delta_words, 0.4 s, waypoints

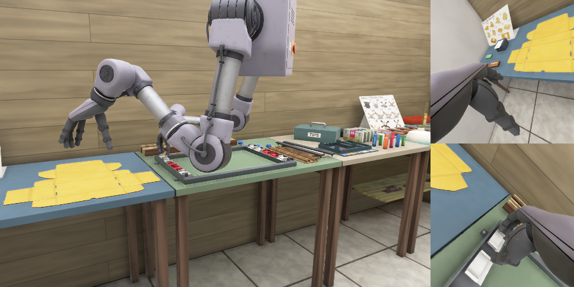R -253 395 1563, 2 100 -3, -61 4 79, 50, tips 15 14 124, 23 80 126, 5 79 125, -11 40 65, -27 38 58. L -352 206 892, 0 100 0, 95 0 -30, 96, tips 15 12 123, 26 -105 124, 5 -106 125, -16 -106 122, -40 -102 103. Base. Camera 462, 0 22 98, 100 0 0

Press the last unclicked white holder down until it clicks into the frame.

R right 7 up 4 near 13 tipnear 5 tipright 4 close 1t500499500i500500500m500501500r500500500l500499502 L right 0t500500500 B500500500
